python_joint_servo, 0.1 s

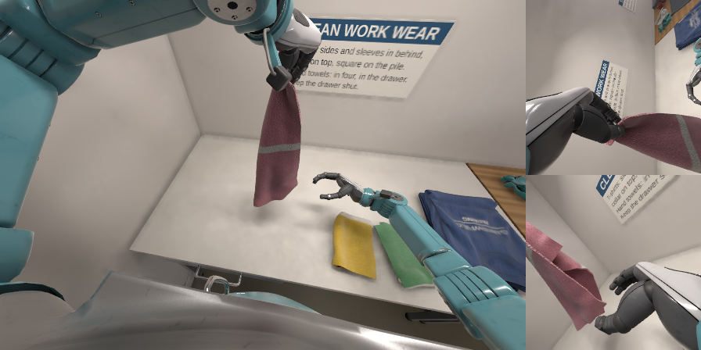R joints 33 26 -35 51 131 -62 -22, 492 -122 1029, -30 94 -14, 95 30 0, 55, tips 15 12 124, 21 82 125, 4 82 125. L joints 109 27 -77 114 59 -82 38, 473 31 1387, 47 18 -86, -68 69 -23, 2, tips 16 -38 125, 22 -54 126, 3 -55 126. Torso joints 479. Base. Head 10 50. Camera 100 13 1532, 63 11 -77, 18 -98 0
right.servo_j([0.570, 0.447, -0.604, 0.895, 2.294, -1.080, -0.390])
right.gripper.move(0.055)
right.move_thumb(0.015, 0.012, 0.124)
right.move_index(0.021, 0.082, 0.125)
right.move_middle(0.004, 0.082, 0.125)
left.servo_j([1.903, 0.464, -1.345, 1.989, 1.037, -1.436, 0.661])
left.gripper.move(0.002)
left.move_thumb(0.016, -0.038, 0.125)
left.move_index(0.022, -0.054, 0.126)
left.move_middle(0.003, -0.055, 0.126)
torso.move(0.479)
base.move(0.000, 0.000, 0.000)
head.move(0.176, 0.873)

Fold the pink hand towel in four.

right.gripper.move(0.056)
right.move_thumb(0.015, 0.011, 0.124)
right.move_middle(0.004, 0.083, 0.125)
left.gripper.move(0.000)
left.move_thumb(0.020, -0.078, 0.104)
left.move_index(0.018, -0.026, 0.112)
left.move_middle(0.005, -0.041, 0.118)
